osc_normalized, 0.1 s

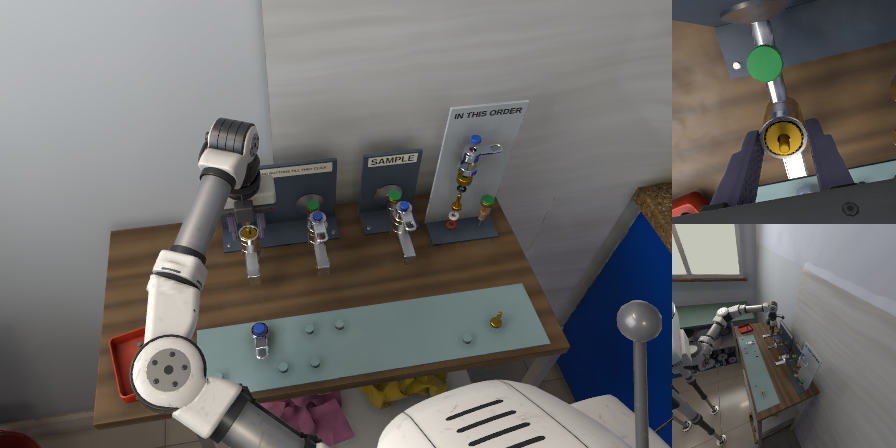R 789 69 110, 0 -1 -100, -16 -99 1, 37. Base. Camera 115 164 924, 60 -24 -76, -34 -94 3

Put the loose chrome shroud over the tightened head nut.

[-0.001, 0.001, -0.004, 0.000, 0.000, 0.000, 0.51, 0.000, 0.000, 0.000]
